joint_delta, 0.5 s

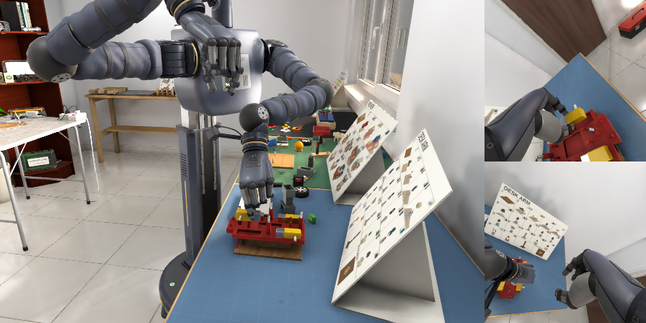R joints 90 77 -59 116 89 -84 25, 470 -330 1142, 0 0 -100, 97 26 0, 16, tips 15 25 124, 15 69 126, 6 44 74, -10 40 66, -22 39 59. L joints 71 -15 -92 70 42 -62 45, 484 -259 857, 8 7 -99, -68 73 0, 6, tips 15 -32 124, 15 -62 125, 7 -45 62, -10 -43 55, -22 -42 50. Torso joints 680. Base. Camera 980 -722 1216, -71 62 -33, 66 75 0

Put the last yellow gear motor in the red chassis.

R500500500500500500500501t500500500i500500500m500500500l500500500 L467498491480470521499494t502485496i502515495m500500500r500501501l500500500 B500500500
